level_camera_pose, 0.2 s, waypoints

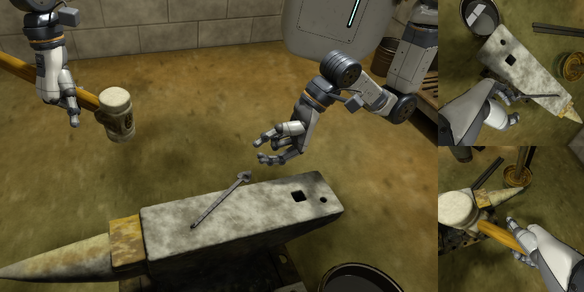R -243 430 522, 48 84 27, -42 48 -77, 0, tips 63 97 78, 21 32 76, 5 30 63, -11 29 57, -27 33 62. L 120 478 463, -91 35 -21, -39 -91 17, 23, tips 15 -28 124, 24 -66 125, 6 -65 125, -10 -40 66, -21 -39 60. Camera 539, 4 71 70, 100 -6 0
R439608381548584527458548423000t500500500i500500500m500500500r500500500l500500500 L530619366409535479461409517023t500500500i500500500m500500500r500500500l500500500

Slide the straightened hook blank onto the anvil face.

R440606380550583524460547422000t501499502i500498490m500503494r499503493l500501496 L527616363417555489444422527023i501499500
